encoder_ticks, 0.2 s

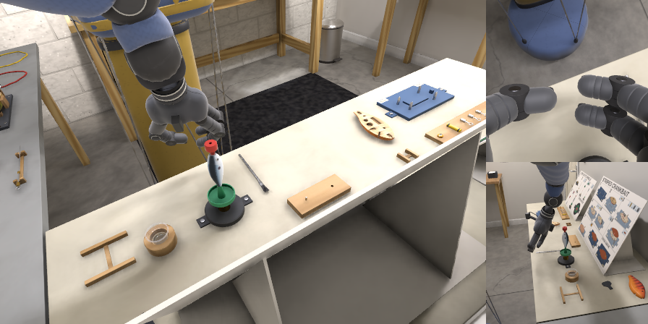R joints 92 35 -114 119 -62 14 107, 503 -77 96, -39 17 -91, 40 91 0, 18, tips 0 -21 158, 15 19 160, -15 19 160. Torso joints 827. Base. Camera 1037 -197 484, -68 30 -66, 48 87 -10
3097,2441,751,3407,1343,2212,3265,18,0,-21,158,15,19,160,-15,19,160,827,0,0,2048

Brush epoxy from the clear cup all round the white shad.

3092,2344,767,3410,1296,2095,3264,19,0,-21,158,15,19,160,-15,19,160,826,0,0,2048
